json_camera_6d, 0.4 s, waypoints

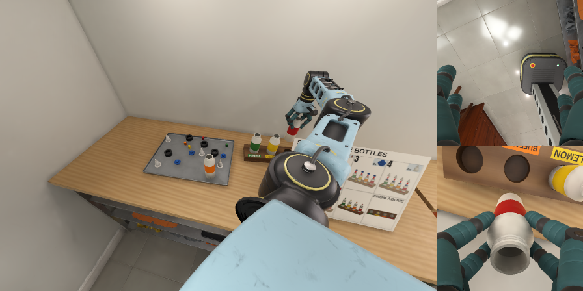R 394 -110 748, 0 72 70, -99 7 -8, 30, tips 19 -23 130, 19 23 131, -19 23 130, -19 -23 130. L -527 346 160, 0 72 70, 58 -57 58, 112, tips 19 66 131, 19 -66 131, -19 -66 131, -19 66 131. Base. Head -54 44. Camera 625, 0 -72 -70
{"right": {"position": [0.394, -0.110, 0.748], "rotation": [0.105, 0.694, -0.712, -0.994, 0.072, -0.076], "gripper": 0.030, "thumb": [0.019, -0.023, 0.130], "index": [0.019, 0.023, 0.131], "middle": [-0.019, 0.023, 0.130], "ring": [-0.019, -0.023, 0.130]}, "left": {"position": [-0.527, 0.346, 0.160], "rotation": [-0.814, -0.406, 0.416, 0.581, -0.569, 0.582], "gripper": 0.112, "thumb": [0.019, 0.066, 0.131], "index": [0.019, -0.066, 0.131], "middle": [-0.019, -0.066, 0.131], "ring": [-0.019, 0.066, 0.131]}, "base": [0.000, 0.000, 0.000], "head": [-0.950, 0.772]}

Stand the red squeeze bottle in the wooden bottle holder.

{"right": {"position": [0.479, -0.048, 0.707], "rotation": [-0.064, 0.695, -0.716, -0.998, -0.043, 0.047], "gripper": 0.015, "thumb": [0.019, -0.015, 0.127], "index": [0.019, 0.008, 0.126], "middle": [-0.019, 0.009, 0.126], "ring": [-0.019, -0.007, 0.126]}, "left": {"position": [-0.529, 0.346, 0.161], "rotation": [-0.814, -0.404, 0.417, 0.581, -0.569, 0.582], "gripper": 0.112, "thumb": [0.019, 0.066, 0.131], "index": [0.019, -0.066, 0.131], "middle": [-0.019, -0.066, 0.131], "ring": [-0.019, 0.066, 0.131]}, "base": [0.000, 0.000, 0.000], "head": [-0.948, 0.772]}
